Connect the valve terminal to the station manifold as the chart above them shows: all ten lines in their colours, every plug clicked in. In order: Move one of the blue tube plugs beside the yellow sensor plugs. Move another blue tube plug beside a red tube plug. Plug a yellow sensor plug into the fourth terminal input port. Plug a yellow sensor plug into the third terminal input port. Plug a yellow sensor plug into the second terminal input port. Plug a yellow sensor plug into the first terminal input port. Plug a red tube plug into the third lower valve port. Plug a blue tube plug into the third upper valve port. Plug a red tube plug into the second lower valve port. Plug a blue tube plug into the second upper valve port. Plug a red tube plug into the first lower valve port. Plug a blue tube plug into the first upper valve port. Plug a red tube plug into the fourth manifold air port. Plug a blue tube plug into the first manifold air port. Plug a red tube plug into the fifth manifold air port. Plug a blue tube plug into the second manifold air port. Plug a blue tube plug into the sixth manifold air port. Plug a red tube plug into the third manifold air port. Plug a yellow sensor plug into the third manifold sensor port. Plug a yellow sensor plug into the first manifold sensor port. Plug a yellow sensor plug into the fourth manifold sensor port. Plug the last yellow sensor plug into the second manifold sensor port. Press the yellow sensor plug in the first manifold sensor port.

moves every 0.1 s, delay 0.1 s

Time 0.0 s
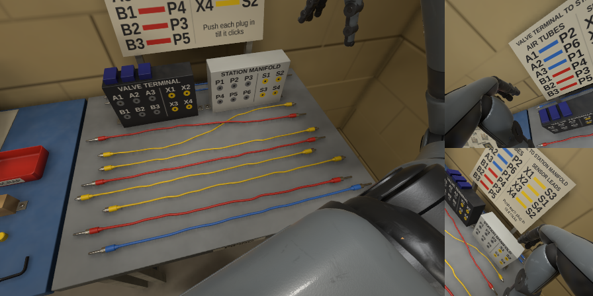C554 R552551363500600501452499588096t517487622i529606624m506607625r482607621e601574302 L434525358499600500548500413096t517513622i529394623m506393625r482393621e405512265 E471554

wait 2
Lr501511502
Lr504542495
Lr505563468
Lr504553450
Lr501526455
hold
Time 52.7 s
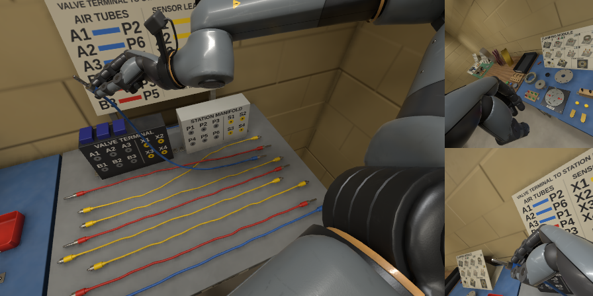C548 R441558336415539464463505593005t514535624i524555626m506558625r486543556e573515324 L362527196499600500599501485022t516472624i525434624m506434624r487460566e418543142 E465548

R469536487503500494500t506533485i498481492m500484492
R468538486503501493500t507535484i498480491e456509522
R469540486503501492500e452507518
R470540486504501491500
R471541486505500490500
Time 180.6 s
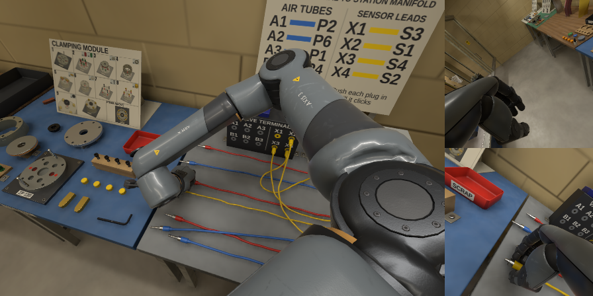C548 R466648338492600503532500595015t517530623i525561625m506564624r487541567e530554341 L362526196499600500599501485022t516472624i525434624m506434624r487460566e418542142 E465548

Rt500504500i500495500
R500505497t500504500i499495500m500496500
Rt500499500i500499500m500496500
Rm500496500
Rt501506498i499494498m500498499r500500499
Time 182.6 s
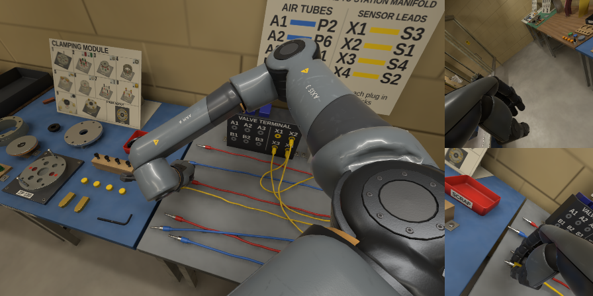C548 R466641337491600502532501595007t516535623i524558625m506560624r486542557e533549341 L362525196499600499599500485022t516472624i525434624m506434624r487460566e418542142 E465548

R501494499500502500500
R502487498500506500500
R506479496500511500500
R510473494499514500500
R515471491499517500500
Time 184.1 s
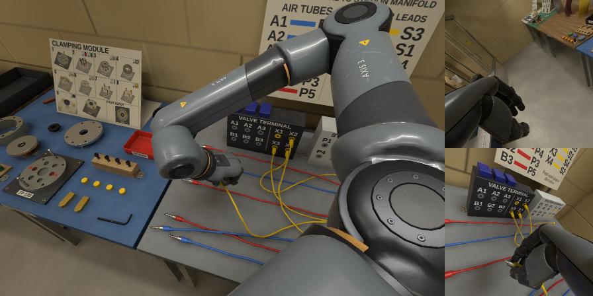C548 R503617326495600506592502540007t517535623i524558625m506560624r486542557e556535338 L362526196500600500599500485022t516472624i525434624m506434624r487460566e418542142 E465548

R538502507500519499500
R537503510500519499500
R536504514499519499500
R534506518499518500500
R532507521500518500500
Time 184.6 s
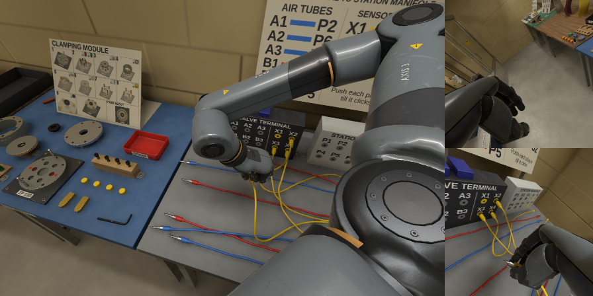C548 R522619332498600506600501506007t517535623i524558625m506560624r486542557e574534330 L362526196500600500599500485022t516472624i525434624m506434624r487460566e418542142 E465548

R529507524500518499500
R526508526500518499500
R523508527500518499500
R520508526500516500500
R515506520500512500500
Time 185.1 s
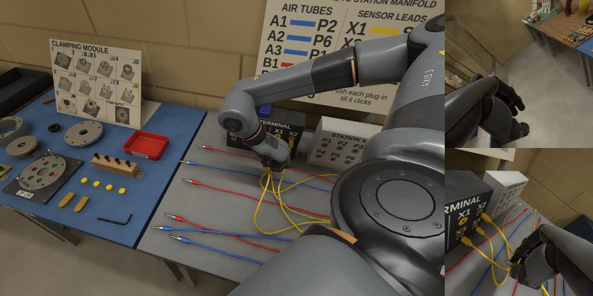C548 R536624346501600506596500473007t517535623i524558625m506560624r486542557e581534326 L362526196499600500599500485022t516472624i525434624m506434624r487460566e418542142 E465548

R510504513501508500500
R505501506
hold
hold
R499500500
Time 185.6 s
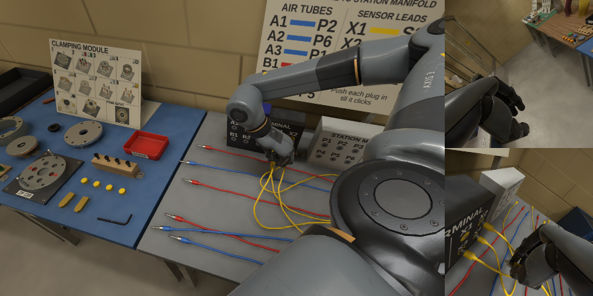C548 R539625349502600506594501466007t517535623i524558625m506560624r486542557e582534325 L362526196499600500599500485022t516472624i525434624m506434624r487460566e418542142 E465548

R500500501
R501500505
R503499509500501500500
R504499516501501500500
R506499522502501499500e497497502
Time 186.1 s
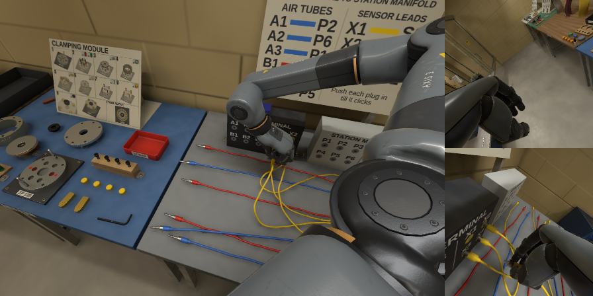C548 R539625353502600507594501465007t517535623i524558625m506560624r486542557e581534326 L362526196499600500599500485022t516472624i525434624m506434624r487460566e418542142 E465548

R507498527502501499500
R507498528502501499500
R507499525502501500500
R506499520502501500500
R504499514
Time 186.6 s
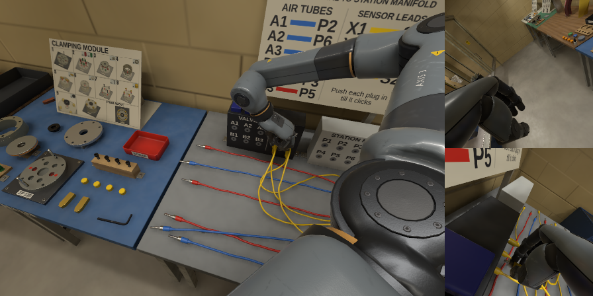C548 R543624367503599510593501463007t517535623i524558625m506560624r486542557e579535327 L362526196499600499599500485022t516472624i525434624m506434624r487460566e418542142 E465548

R503499509
R502499506
R501500504
hold
hold
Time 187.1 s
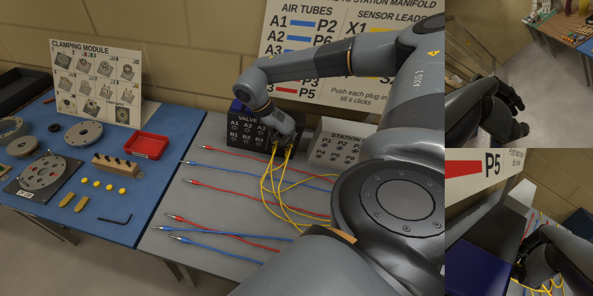C548 R544624370503599510593501463007t517535623i524558625m506560624r486542557e578535328 L362526196499600500599500485022t516472624i525434624m506434624r487460566e418542142 E465548

hold
R501500504t503515495i499490497m500494498
R501500506t501500500i500499500m500499500
Rt500499500i500501500m500501500
R501500503501500500500t500499500i500501500m500502500
R500503496505497498500t501499500i500502500m500503500
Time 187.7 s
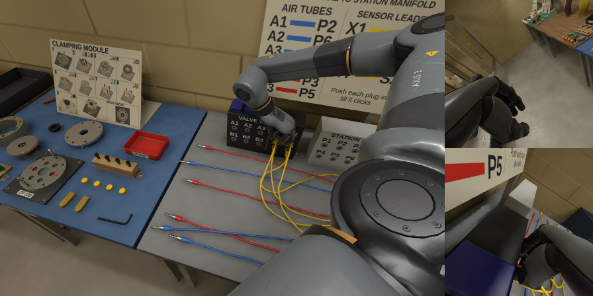C548 R544624371503599510593501463009t516533623i525559626m506560624r486542557e578535328 L362526196499600500599500485022t516472624i525434624m506434624r487460566e418542142 E465548

R498506490509495497500t501498500i500503500m500503500
R498504491507497498500t501495500i501508499m500504500r500499504
R499501495t500495500i501506499m500502500r500499505
R500500499500500500500t500497500i500503499r500499505
Rr500499505
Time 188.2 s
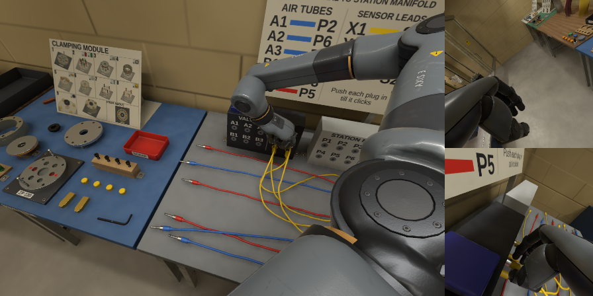C548 R544625368505598520595501468021t517528623i525566625m506565624r487541561e579535327 L362526196499600500599500485022t516472624i525434624m506434624r487460566e418542142 E465548

Rt500501500r500499505
Rt500505500i500495500m500496500
hold
Rt500504500i500495500
Rt500499500i500495500m500496500
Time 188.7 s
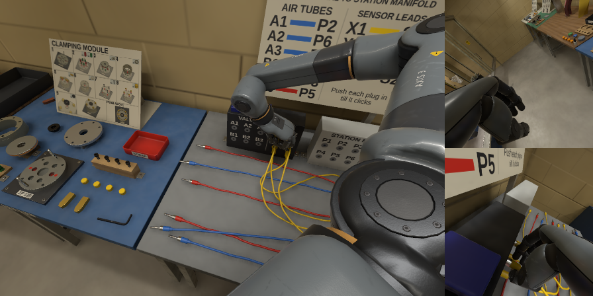C548 R544625368505598519595501468014t517531624i525562625m506562624r487540566e579535327 L362526196499600500599500485022t516472624i525434624m506434624r487460566e418542142 E465548

Ri500495500m500496501
Ri500497500
Ri500501500m500495500
Rm500494500
Rm500494500
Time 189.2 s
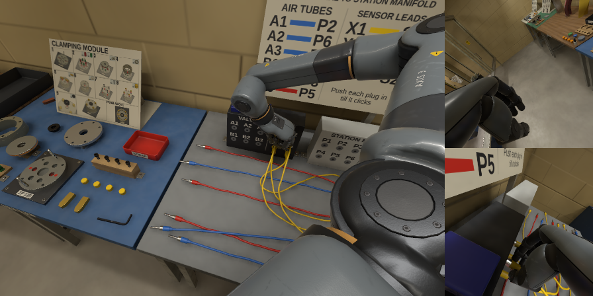C548 R544625368505598519595501468011t517530624i525559625m506556625r487540566e579535327 L362526196499600500599501485022t516472624i525434624m506434624r487460566e418542142 E465548

Rt501507498i500495498m500498498
Rt501514496i499492497m500496496r500500497
Ri499492498
Rt501514496m500494497r500500497
Rt502514496i499492498r500500497
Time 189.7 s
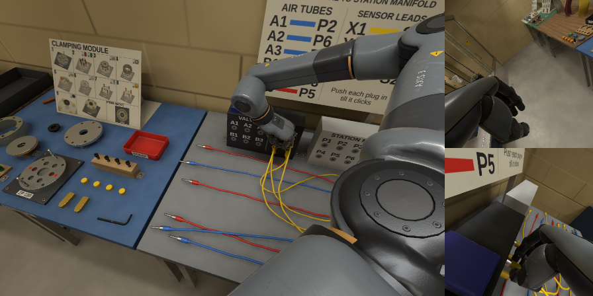C548 R544626368505598519595501468007t517532623i524558624m506555624r487540564e579535327 L362526196499600500599500485022t516472624i525434624m506434624r487460566e418542142 E465548

Rr500500497
R500501500t502515496i499491497m500493497
R500500501498501500500r500500497
R500499502493502502500
R500498504491503503500
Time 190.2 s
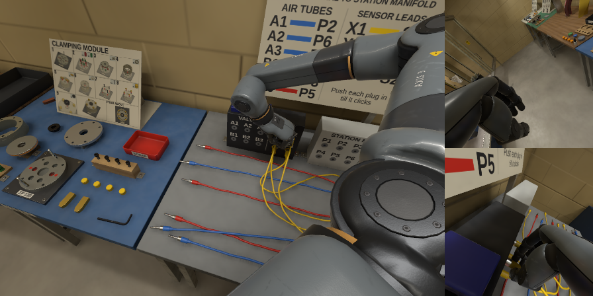C548 R544625368505598517594501467007t517532623i524557625m506555625r487540560e579535328 L362526196499600500599500485022t516472624i525434624m506434624r487460566e418542142 E465548

R500499505t502516495m500492496r500501498
R501500507t502518494i499489496m500491495
R501500509500500500500t503520493i499488496m500490495
R501500510t503522492i499487495m500489494r500501499
R500500511
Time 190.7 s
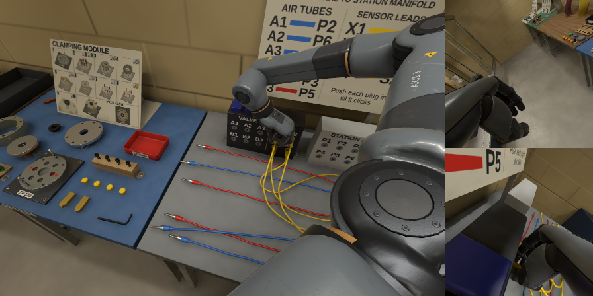C548 R544625370503600509593500464006t516533623i524557625m506555625r487541557e578535329 L362526196499600500599500485022t516472624i525434624m506434624r487460566e418542143 E465548

R500501510r500501499
R500503508
R501503508
R502502508
R502501508
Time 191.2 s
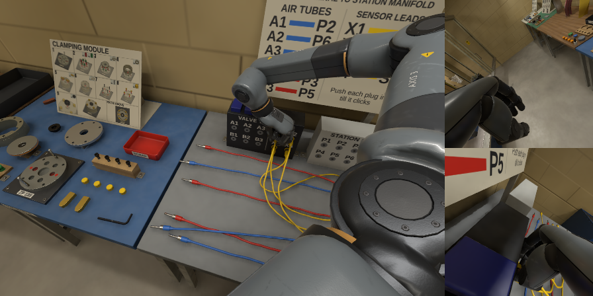C548 R544625371504600509593500464006t515533623i524557625m506555625r486543556e577536330 L362526196499600500599501485022t516472624i525434624m506434624r487460566e418542143 E465548

R501500508
R500500507
R499501504
R499501501
R499501499
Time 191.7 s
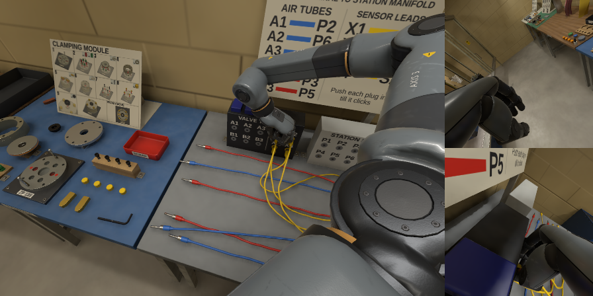C548 R544625370504600509593500464006t515533623i524557625m506556625r486543556e578535329 L362526196499600500599501485022t516472624i525434624m506434624r487460566e418542142 E465548

R498501498
hold
hold
R499501499
Rt503516495i499492497m500493496r500500502
Rt502505499i500501499m500502499r500498506
